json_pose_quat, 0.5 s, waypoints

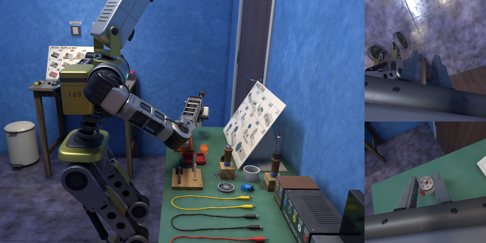R 436 230 69, 21 76 -61, 96 -27 0, 28. L -118 534 113, 0 0 -100, 65 76 0, 27. Base. Camera 217 -1203 570, 9 94 -33, 100 -9 2
{"right": {"position": [0.436, 0.230, 0.069], "rotation": [0.264, -0.715, -0.543, -0.351], "gripper": 0.028}, "left": {"position": [-0.118, 0.534, 0.113], "rotation": [0.002, 0.344, 0.939, 0.000], "gripper": 0.027}, "base": [0.000, 0.000, 0.000]}

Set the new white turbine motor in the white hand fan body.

{"right": {"position": [0.388, 0.185, 0.093], "rotation": [0.358, -0.526, -0.727, -0.259], "gripper": 0.024}}
